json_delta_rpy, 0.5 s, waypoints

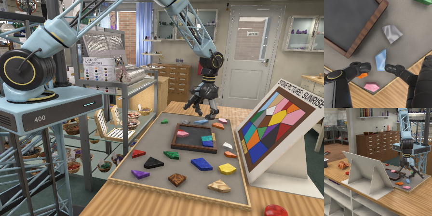R 550 527 49, -3 1 -100, -82 58 3, 33, tips 0 -29 158, 30 123 159, 0 27 160, -30 124 157. Camera 797 -408 383, -44 85 -30, 88 47 4

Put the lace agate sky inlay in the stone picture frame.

{"arm": {"position": {"x": -4.3, "y": 13.6, "z": -20.3}, "rotation": {"roll": 0.4, "pitch": -0.2, "yaw": 7.7}, "thumb": {"thumb_x": 0.0, "thumb_y": 0.1, "thumb_z": 0.0}, "index": {"index_x": 0.0, "index_y": 2.0, "index_z": -1.9}, "middle": {"middle_x": 0.0, "middle_y": -0.3, "middle_z": 0.5}, "ring": {"ring_x": 0.0, "ring_y": 0.3, "ring_z": -0.3}}}
